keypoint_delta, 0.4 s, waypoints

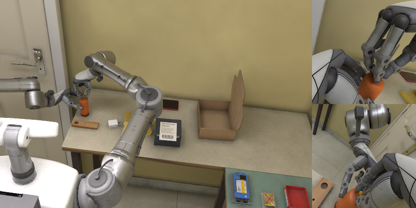R -275 1118 1340, 1 100 0, -99 1 12, 5, tips 17 39 134, 27 61 136, 6 60 135, -11 45 63. L -284 1171 1341, 86 50 -7, -9 1 -100, 34, tips 15 -26 134, 26 -76 135, 6 -75 135, -11 -47 60. Base. Camera 1241, 4 65 76, 100 -6 0

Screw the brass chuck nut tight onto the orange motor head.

R501500500485501488510501512t501515495i497490496m500495498r500501497 L500509500501500515497501487t505458482i496523493m499521492r500500500 B500500499
